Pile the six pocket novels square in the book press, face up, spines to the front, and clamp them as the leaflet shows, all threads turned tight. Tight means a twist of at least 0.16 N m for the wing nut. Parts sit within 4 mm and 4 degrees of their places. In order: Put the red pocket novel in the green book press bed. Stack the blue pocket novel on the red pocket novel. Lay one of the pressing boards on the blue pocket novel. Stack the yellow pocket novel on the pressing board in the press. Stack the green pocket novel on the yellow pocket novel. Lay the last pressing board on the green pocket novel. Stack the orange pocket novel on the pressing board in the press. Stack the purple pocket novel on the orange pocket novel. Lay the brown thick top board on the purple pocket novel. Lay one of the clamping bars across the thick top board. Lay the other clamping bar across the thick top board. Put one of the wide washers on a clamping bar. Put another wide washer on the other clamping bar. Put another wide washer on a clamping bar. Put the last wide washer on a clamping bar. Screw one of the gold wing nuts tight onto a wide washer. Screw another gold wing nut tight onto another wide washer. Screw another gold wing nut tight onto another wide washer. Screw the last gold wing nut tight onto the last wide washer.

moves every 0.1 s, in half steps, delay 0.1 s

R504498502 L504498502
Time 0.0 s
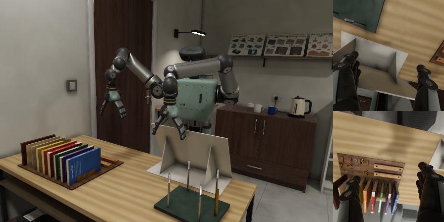C512 R422578594499600500596501471126t500425645i523574647m500574647r477574647e426489668 L506584527499600501404499529126t500576645i523426647m500426647r477426647e575497559

R504494502 L504494502
R502480501e500482496 L504482502e496486500
R502464501e500466496 L504464502e496468500
R503452504e502456496 L504450502e495458502
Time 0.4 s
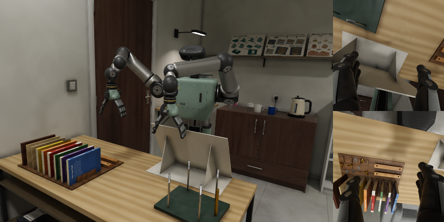C512 R422575594499600500596501471126t500425645i523574647m500574647r477574647e426487668 L506581527500600501404499529126t500576645i523426647m500426647r477426647e575496559

R503448504e504456497 L503448504e494458504
R504452502e500458496 L501454503e495460502
R504456502e498458495 L502458501e494462499
R502458501e498458495 L502460501e496462500
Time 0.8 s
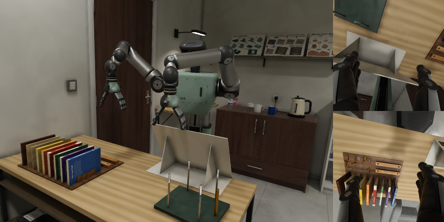C512 R422564594499600500596501471126t500425645i523574647m500574647r477574647e427478669 L506570527499600501404499529126t500576645i523426647m500426647r477426647e575486559

R502458501e501458494 L504458502e496460500
R504462502e498460495 L504462502e496464498
R505472503e495468493 L504472502e496472494
R504488502 Le495488496
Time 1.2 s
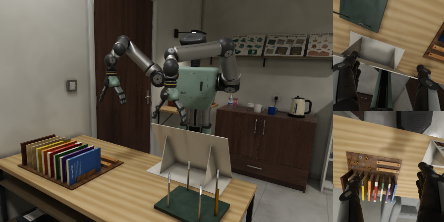C512 R422556594499600500596501471126t500425645i523574647m500574647r477574647e427469669 L506562527499600501404499529126t500576645i523426647m500426647r477426647e575477559

hold
hold
hold
hold
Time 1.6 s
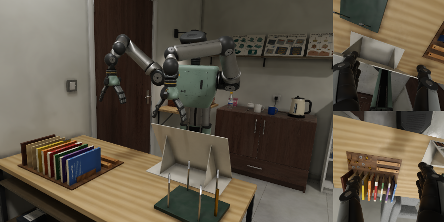C512 R422556594499600500596500471126t500425645i523574647m500574647r477574647e426467668 L506562527500600501404499529126t500576645i523426647m500426647r477426647e575476559

B500499498
B500496489
B500490474
B499483458
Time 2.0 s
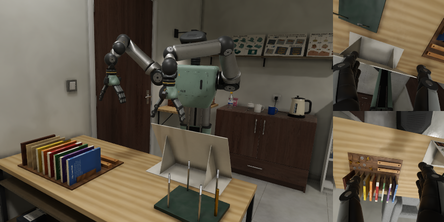C512 R420555597499600500595501469126t500425645i523574647m500574647r477574647e425467670 L503562528499600501405499531126t500576645i523426647m500426647r477426647e573475559

B499478446
B499474437
B499473432
B498473431
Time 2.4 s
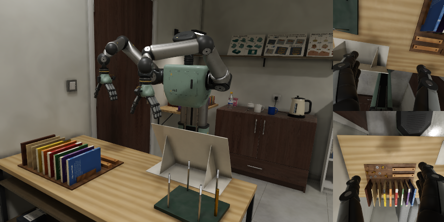C512 R401556625499600500588501453126t500425645i523574647m500574647r477574647e420467693 L471562543500600501412499547126t500576645i523426647m500426647r477426647e549475560

B498475435
B498478444
B499483455
B500489470
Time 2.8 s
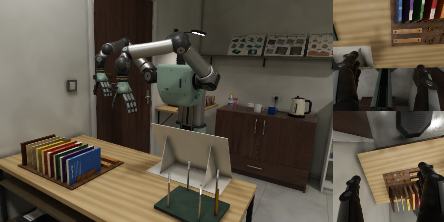C512 R388556658499600500578500438126t500425645i523574647m500574647r477574647e419467722 L441561564500600501422500563126t500576645i523426647m500426647r477426647e520475566

L506500496 B500495487
hold
hold
hold
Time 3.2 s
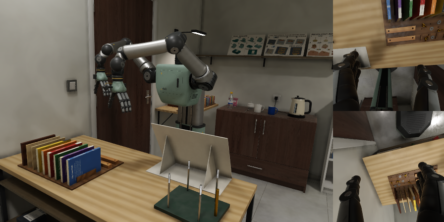C512 R386556664499600500576501435126t500425645i523574647m500574647r477574647e420467730 L436562568500600501424499565126t500576645i523426647m500426647r477426647e512475569

hold
hold
hold
hold
